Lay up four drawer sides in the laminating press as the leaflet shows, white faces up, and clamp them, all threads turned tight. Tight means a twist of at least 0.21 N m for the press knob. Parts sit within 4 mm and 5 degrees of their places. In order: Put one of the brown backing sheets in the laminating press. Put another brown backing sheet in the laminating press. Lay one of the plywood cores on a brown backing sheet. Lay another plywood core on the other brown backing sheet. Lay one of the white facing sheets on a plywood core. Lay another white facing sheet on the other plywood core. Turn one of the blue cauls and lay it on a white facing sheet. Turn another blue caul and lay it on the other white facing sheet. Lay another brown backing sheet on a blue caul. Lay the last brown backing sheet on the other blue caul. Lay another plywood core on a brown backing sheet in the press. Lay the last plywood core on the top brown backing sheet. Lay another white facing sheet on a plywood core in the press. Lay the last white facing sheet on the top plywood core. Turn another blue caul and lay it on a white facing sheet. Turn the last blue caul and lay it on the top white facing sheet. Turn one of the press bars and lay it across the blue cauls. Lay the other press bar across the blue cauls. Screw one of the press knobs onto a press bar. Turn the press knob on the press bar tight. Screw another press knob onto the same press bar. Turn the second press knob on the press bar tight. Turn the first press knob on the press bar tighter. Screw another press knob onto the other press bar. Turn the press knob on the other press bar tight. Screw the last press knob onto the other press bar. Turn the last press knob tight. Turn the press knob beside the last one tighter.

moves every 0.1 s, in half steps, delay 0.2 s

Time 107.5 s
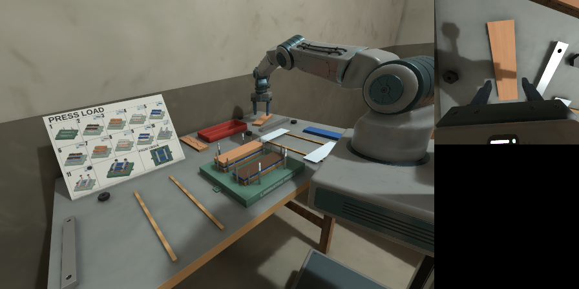C525 R555588536500600499583500445066e568506452

R504528507
R504540507
R501538506
R500534502
R500524500
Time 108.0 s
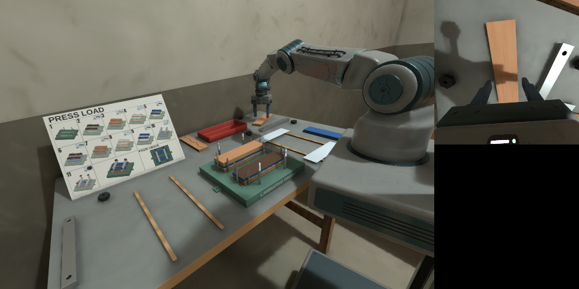C525 R555593537500600499583500445066e569511454

R500514500
hold
hold
hold
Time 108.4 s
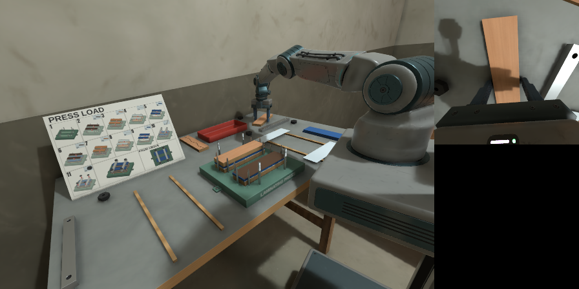C525 R555598537500600499583500445066e569515454

R500498500502500500477
hold
hold
R500500500
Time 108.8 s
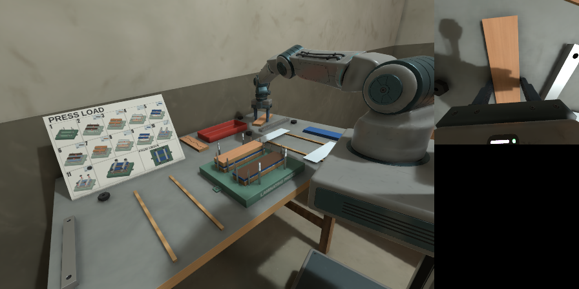C525 R555598537500600500583500445054e569514454

R500490500
R500476500
R500450502
R500428500500502500500
R499406496500504500500
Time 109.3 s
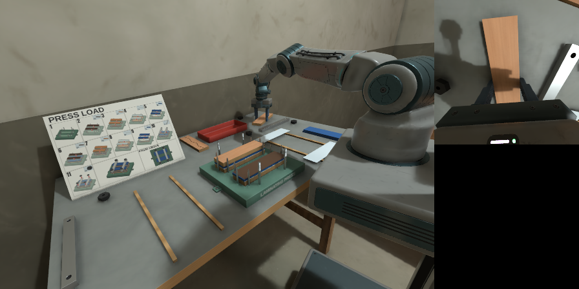C525 R555596537500600500583500445054e569512454

R498394490500506500500
R492400471500508500500
R485422438498508500500
R478450408498508498500e456386428
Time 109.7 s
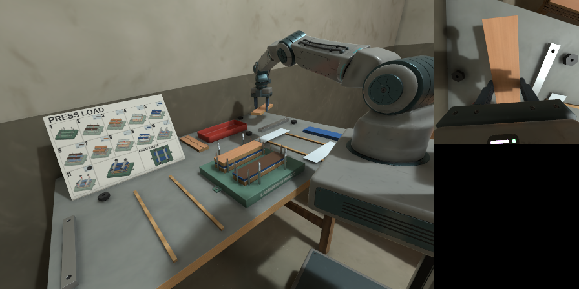C525 R555579536500600501582500443054e568501451

R475476393500508498500e454396420
R474494389500506498500e461410420
R474500387500506500500
R474498389500506500500
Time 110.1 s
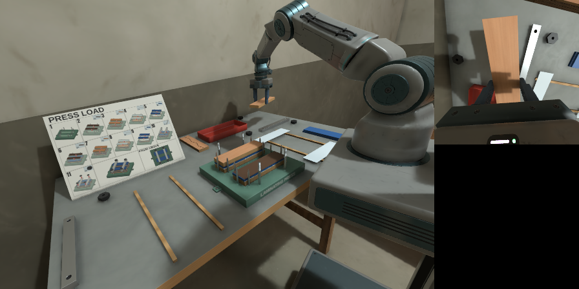C525 R551568520500600501578500438054e561479438

R474498387498506498500
R474498387498506498500
R474498389498508500500
R476498388500508500500
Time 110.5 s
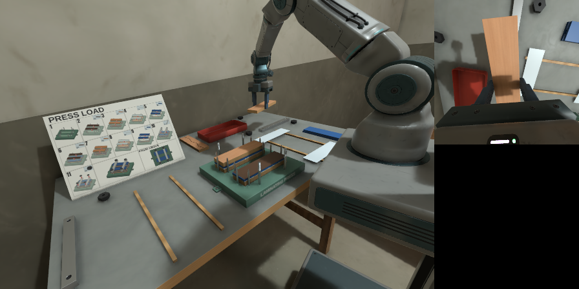C525 R546568497500600501576500435054e556464422

R474500389500506498500
R474500389500506498500
R474498389498506500500
R474498389498506500500
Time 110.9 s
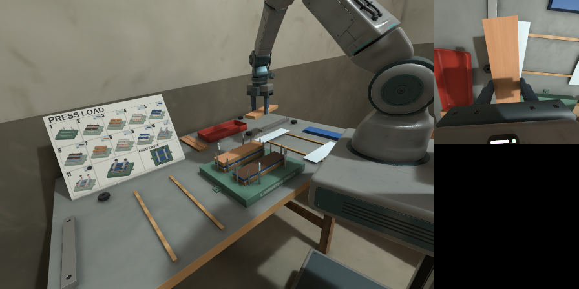C525 R541568474500600501572500431054e555453407

R474498389500506500500
R474500389500506500500
R474498389500506500500
R474498389500506498500
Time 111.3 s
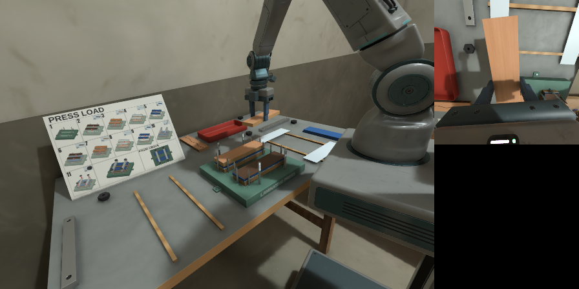C525 R536568451500600500569500428054e556446393

R474500387500506498500
R474500389500506500500
R474498389498506500500
R474498389498506500500
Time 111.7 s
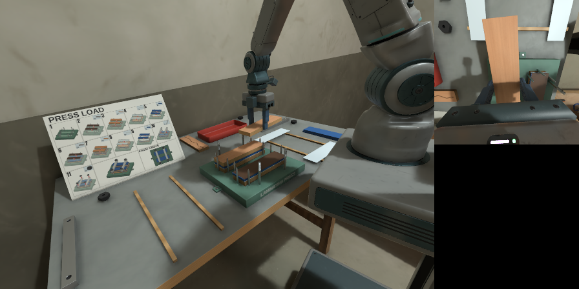C525 R530568428500600501566500425054e559441380

R474500389500506500500
R476506397500506500500
R481514410500506500500
R487524437498506500500
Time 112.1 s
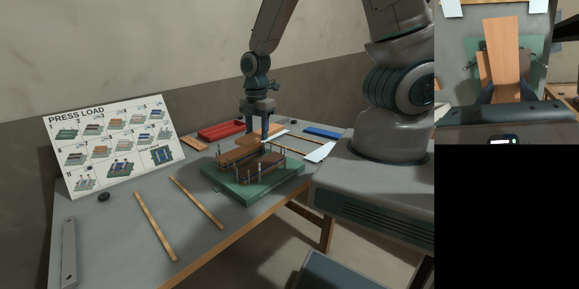C525 R525568405500600501562500422054e563438369

R493528467
R496522489500502500500
R500512498500502500500
R500502498
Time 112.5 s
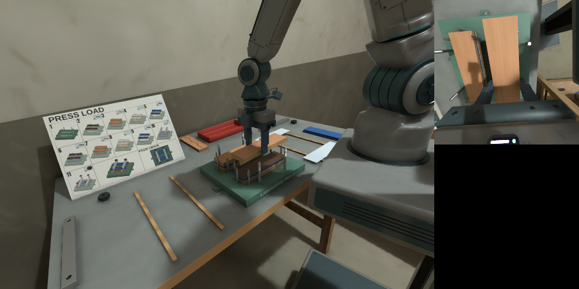C525 R522572391500600500560500420054e560439363

hold
hold
hold
R502514502
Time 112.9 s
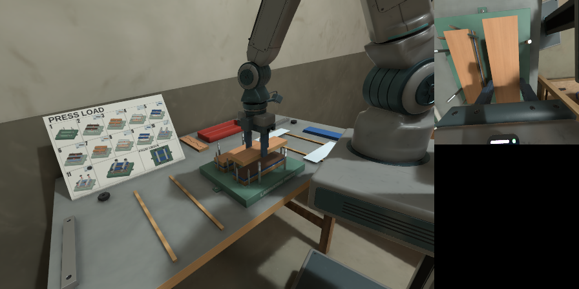C525 R522574390500600500559500419054e559440363

R502528502
R502542502
R500546500
R502540500
R502526500
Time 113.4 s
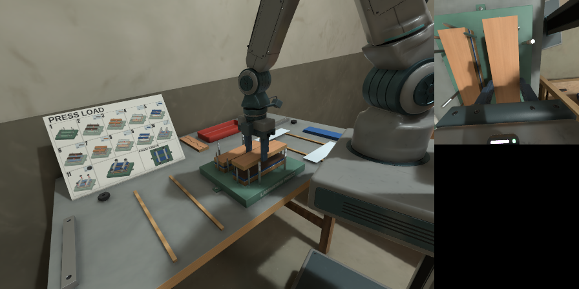C525 R522579390500600500559500419054e554442365

R502512500
hold
hold
hold
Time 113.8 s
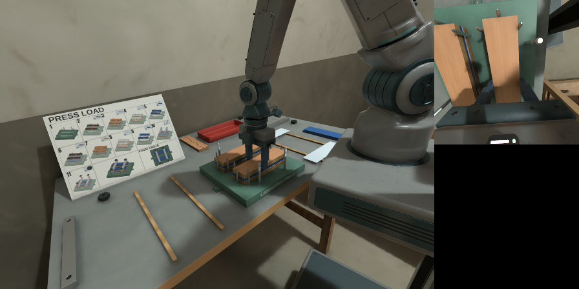C525 R522585390500600500559500419054e549446368

R500500500500500500512
hold
hold
hold
R500492500
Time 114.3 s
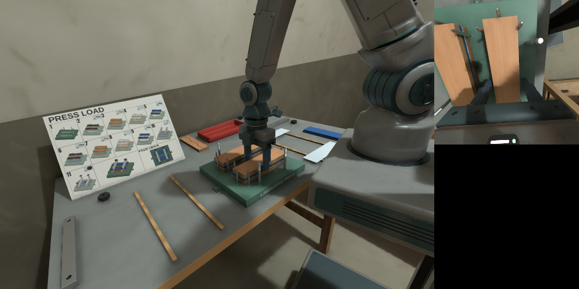C525 R522585390500600500559500419066e549446368

R500476500
R501454506
R508434517
R515432542
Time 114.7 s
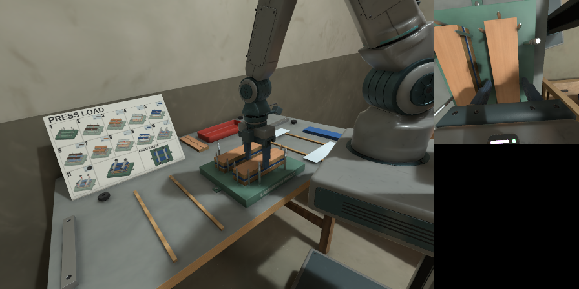C525 R522582390500600500559500419066e551444367

R527448570
R534470595
R539486604
R539496606
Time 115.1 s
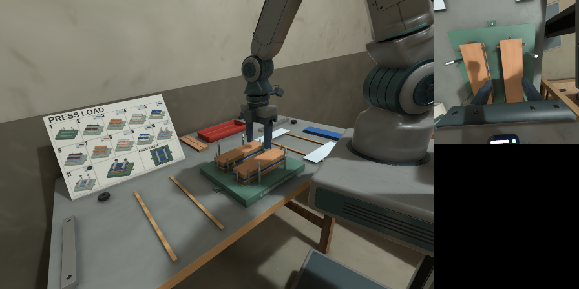C525 R526570401500600500559500419066e562438367

R539500606
R539500606
R539500606
R539500606
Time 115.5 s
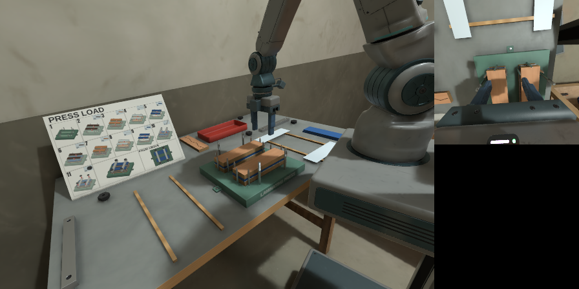C525 R534569423500600500559500419066e562439377

R539502604
R539502604
R539500606
R539502606
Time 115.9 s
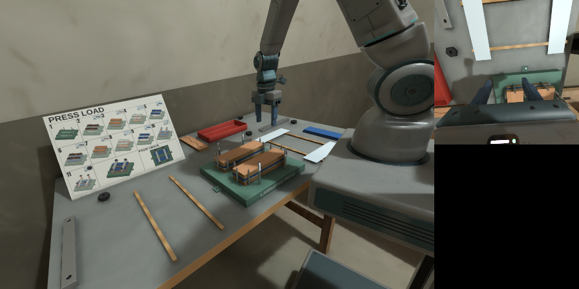C525 R542569445500600500559500419066e560443389

R539508604
R534528591
R528552572
R519572549e481554563
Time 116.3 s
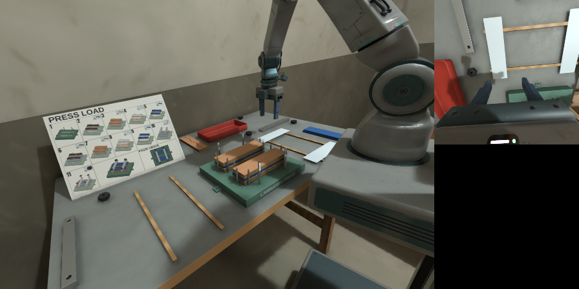C525 R550570466500600500559500419066e558449402

R509580525
R501570506
R500550498
R500528498
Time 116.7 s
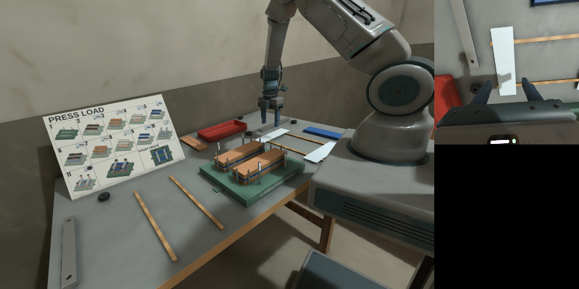C525 R553584475500600500559500419066e555459416

R500512500
R500502500
hold
hold
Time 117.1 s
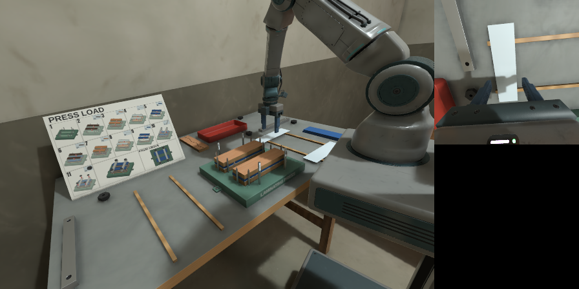C525 R553590475500600500559500419066e554463419

hold
R500512500
R500526502
R501536504
R500534502
R500528500
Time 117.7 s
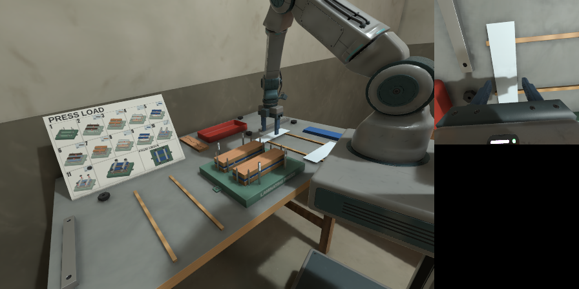C525 R553593475500600500559500419066e554465421

R500520500
R500510500
hold
hold
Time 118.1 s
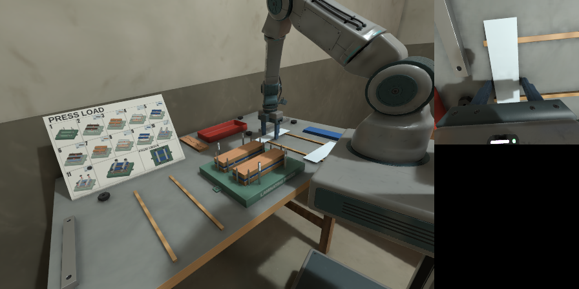C525 R553598476500600500559500419066e553468424

hold
R500500500500500500483
hold
hold
hold
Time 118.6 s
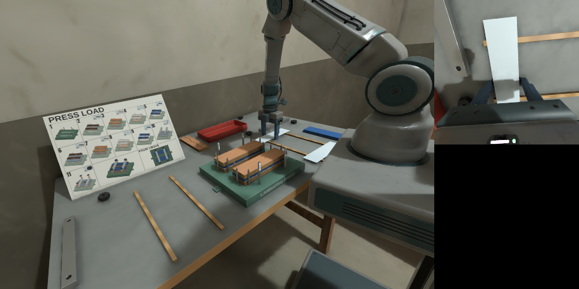C525 R553599475500600500559500419054e553468424

R500498500500500500494
R500484500
R500466500
R500440500
R500420500
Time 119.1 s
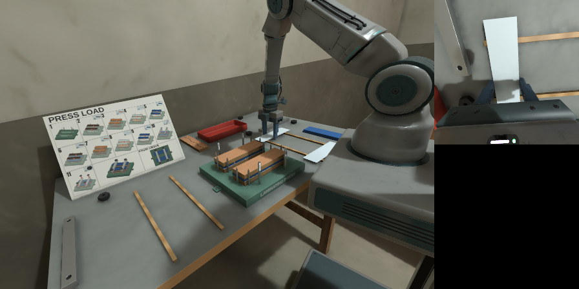C525 R553597475500600500559500419054e553468424

R495402495
R488398484
R471414459
R453440434
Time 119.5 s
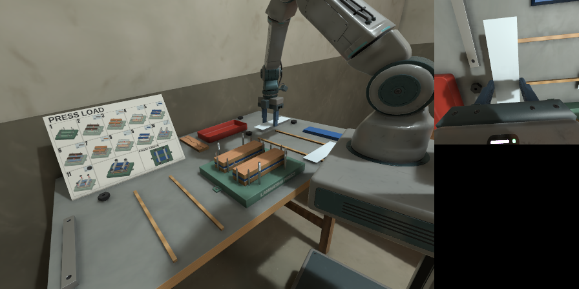C525 R552579475500600501559501419054e555459415

R439470417
R436488409
R436498409
R433500408
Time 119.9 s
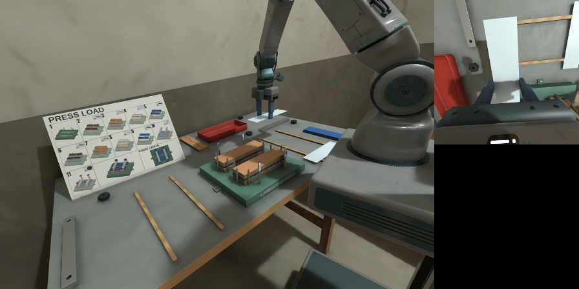C525 R543569461500600501559500419054e556449400

R433500408
R433500408
R435500407
R435500407
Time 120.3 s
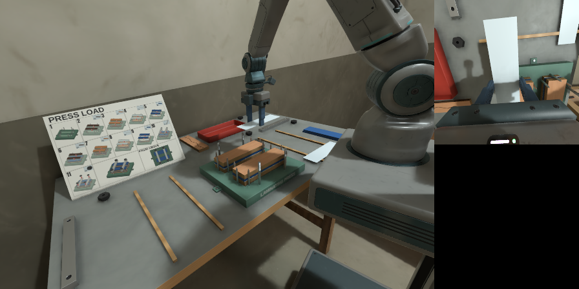C525 R529568442500600501559500419054e554446388

R435500407
R436502411
R443510422
R454520436
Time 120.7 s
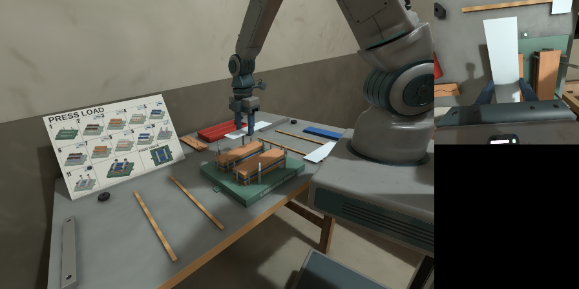C525 R516569422500600500559500419054e552445377

R471526459
R486528481
R497518495
R500506500
